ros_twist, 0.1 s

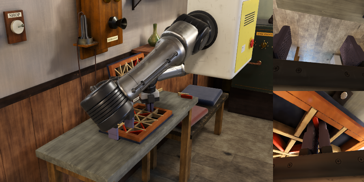R 382 -134 30, -4 -4 -100, -70 -71 6, 7. L 260 300 139, 0 -1 -100, 1 -100 1, 94. Camera -315 1119 668, 49 -80 -35, -85 -53 -1

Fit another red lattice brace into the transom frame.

right_twist: {linear: {x: 0.000, y: 0.000, z: 0.004}, angular: {x: 0.05, y: 0.01, z: 0.00}}
right_gripper: {position: 0.022}
left_twist: {linear: {x: 0.000, y: 0.000, z: 0.000}, angular: {x: 0.00, y: 0.00, z: 0.00}}
left_gripper: {position: 0.094}
